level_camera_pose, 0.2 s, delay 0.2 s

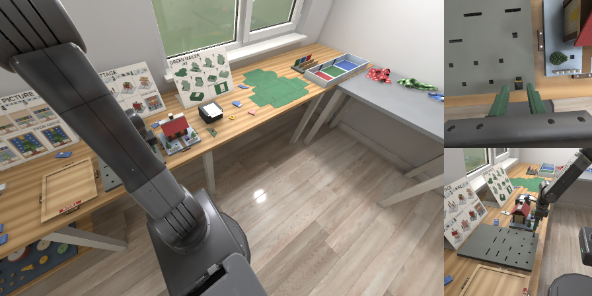R -340 606 433, -8 99 13, 84 0 55, 30. Base. Camera 706, 0 80 60, 100 0 0
R415652358492599513584500555030 B500500500

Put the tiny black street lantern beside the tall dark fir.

R415658358492599513584500555030
